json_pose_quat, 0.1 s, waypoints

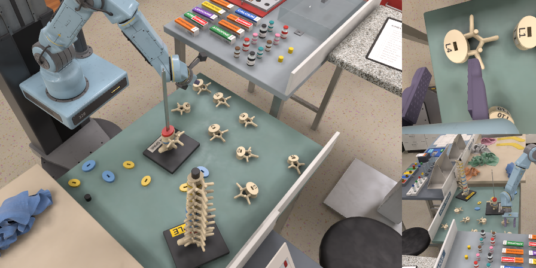R 499 264 71, 5 66 -75, 100 -8 -1, 46. Base. Camera 1070 -514 967, -35 51 -78, 81 59 2
{"arm": {"position": [0.499, 0.264, 0.071], "rotation": [0.243, -0.689, -0.631, -0.259], "gripper": 0.046}, "base": [0.000, 0.000, 0.000]}

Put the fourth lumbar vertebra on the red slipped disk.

{"arm": {"position": [0.499, 0.278, 0.055], "rotation": [0.256, -0.670, -0.646, -0.263]}, "base": [0.000, 0.001, 0.001]}
